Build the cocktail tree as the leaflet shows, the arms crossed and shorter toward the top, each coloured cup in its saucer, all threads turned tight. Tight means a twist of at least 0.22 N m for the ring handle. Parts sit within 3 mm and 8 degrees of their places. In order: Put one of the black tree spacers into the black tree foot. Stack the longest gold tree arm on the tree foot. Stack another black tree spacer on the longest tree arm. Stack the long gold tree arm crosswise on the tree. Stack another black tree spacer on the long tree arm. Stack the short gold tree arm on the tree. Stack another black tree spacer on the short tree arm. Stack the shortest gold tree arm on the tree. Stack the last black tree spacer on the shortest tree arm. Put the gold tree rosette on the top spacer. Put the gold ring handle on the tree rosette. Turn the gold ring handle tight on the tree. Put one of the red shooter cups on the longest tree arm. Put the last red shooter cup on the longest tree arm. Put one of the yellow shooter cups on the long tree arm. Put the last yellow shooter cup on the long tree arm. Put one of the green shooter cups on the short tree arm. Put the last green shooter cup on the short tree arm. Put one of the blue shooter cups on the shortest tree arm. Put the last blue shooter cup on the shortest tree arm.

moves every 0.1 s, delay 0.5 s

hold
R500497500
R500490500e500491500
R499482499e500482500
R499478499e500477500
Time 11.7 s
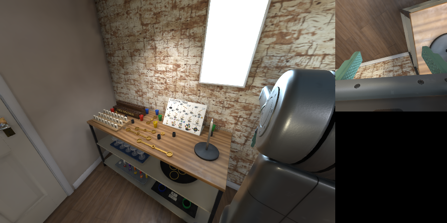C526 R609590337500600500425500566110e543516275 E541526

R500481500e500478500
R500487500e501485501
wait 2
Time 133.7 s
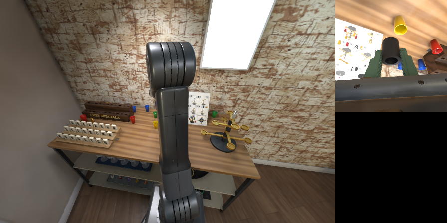C535 R498620419484590540407500463031e507516316 E509536

R552486489
R552486488
R552486488
R552486489
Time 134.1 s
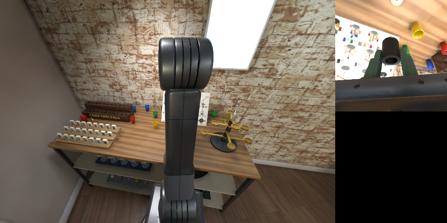C535 R523613414484590540407500463031e513515311 E509536

R552486489
R553486489
R552486489
R552486489
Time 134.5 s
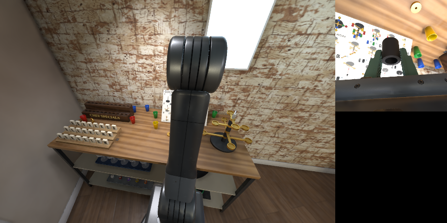C535 R543608409484590540407500463031e518515309 E509536

R552486489
R552486489501500500500
R552486489
R551486488
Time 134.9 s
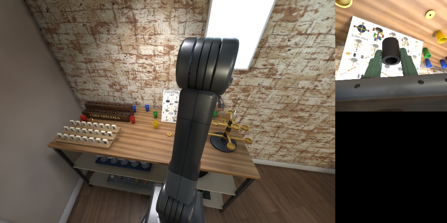C535 R566602405484590540407500463031e525516311 E509536

R546487490
R539489491
R528492493
R517495496
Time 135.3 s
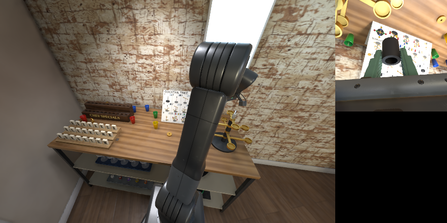C535 R591595400484590540407500463031e534518315 E509536

R506497498
hold
R499498499
hold
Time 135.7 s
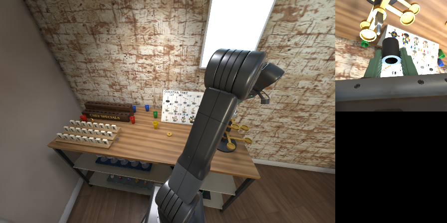C535 R607591396483590540407500463031e543522318 E509536

R499500499
R498505499
R498510499
R498518500
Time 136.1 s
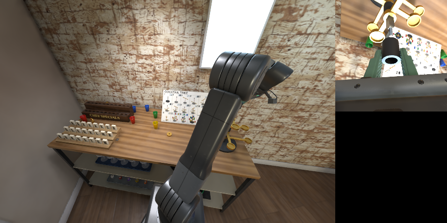C535 R610590396484590540407500463031e544522319 E509536

R498524499
R498524499
R499522499
R499521499
